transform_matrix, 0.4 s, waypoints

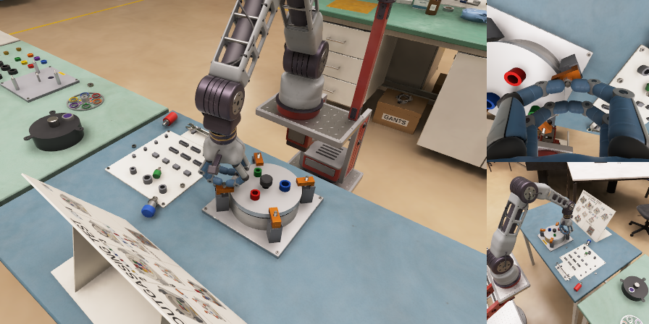R 806 84 93, -12 -5 -99, 41 -91 0, 7, tips 18 -11 130, 18 12 130, -18 6 130, -18 -5 130. Base. Camera 1277 475 665, -62 -45 -64, -60 80 2
matrix: 0.905 0.408 -0.123 0.806 0.405 -0.913 -0.051 0.084 -0.133 -0.003 -0.991 0.093; gripper: 0.007; thumb: 0.018 -0.011 0.130; index: 0.018 0.012 0.130; middle: -0.018 0.006 0.130; ring: -0.018 -0.005 0.130
base: 0.000 0.000 0.000

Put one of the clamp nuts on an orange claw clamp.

matrix: 0.859 -0.499 -0.113 0.807 -0.494 -0.867 0.068 0.103 -0.132 -0.003 -0.991 0.091; gripper: 0.000; thumb: 0.018 -0.004 0.125; index: 0.018 0.000 0.123; middle: -0.018 -0.006 0.123; ring: -0.018 0.007 0.123
